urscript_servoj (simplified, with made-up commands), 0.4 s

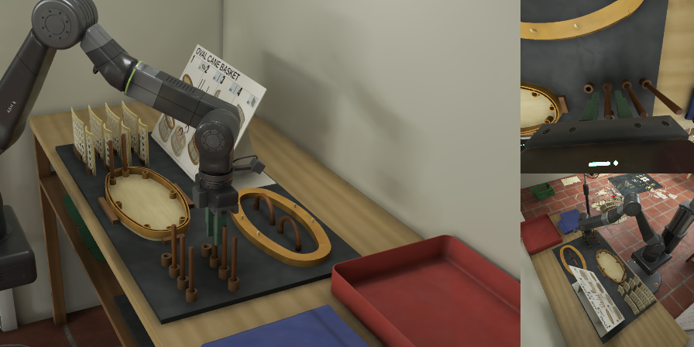R joints 38 45 67 0 68 -37, 480 -410 86, 0 0 -100, -2 -100 0, 28. Torso joints 372. Base. Camera -58 -1510 824, 45 78 -44, 87 -49 4
servoj([0.6622, 0.7817, 1.1752, 0.0018, 1.1851, -0.6384])
rq_move(190)
set_torso([0.372])
set_base([0.000, 0.000, 0.0000])

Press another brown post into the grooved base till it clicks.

servoj([0.6622, 0.8095, 1.2027, 0.0016, 1.1270, -0.6384])
